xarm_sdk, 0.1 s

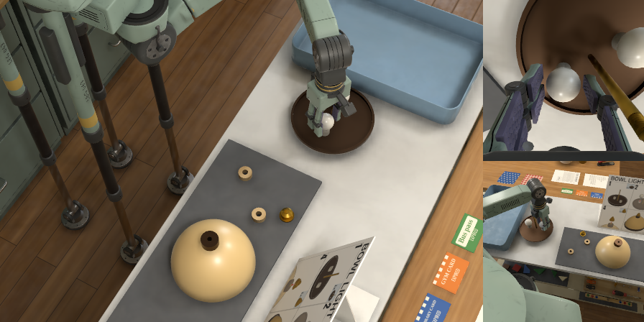R 661 65 894, 0 0 -100, 47 88 0, 47. Camera 1048 -917 2452, -28 44 -86, 87 49 -4
arm.set_servo_cartesian([661.3, 64.6, 894.1, 179.8, 0.0, 152.0])
arm.set_gripper_position(335)

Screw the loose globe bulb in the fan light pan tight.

arm.set_servo_cartesian([661.1, 64.6, 894.5, 179.8, 0.0, 149.9])
